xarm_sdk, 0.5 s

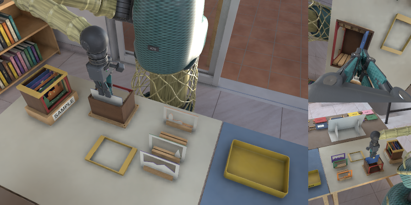R 616 -44 151, -1 0 -100, 100 -5 -1, 1. Camera 1184 362 804, -64 -23 -73, -34 94 0
arm.set_servo_cartesian([615.7, -44.1, 150.9, -179.4, 0.1, 87.4])
arm.set_gripper_position(9)

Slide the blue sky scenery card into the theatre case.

arm.set_servo_cartesian([616.3, -43.9, 115.9, -179.5, -0.1, 87.4])
arm.set_gripper_position(0)
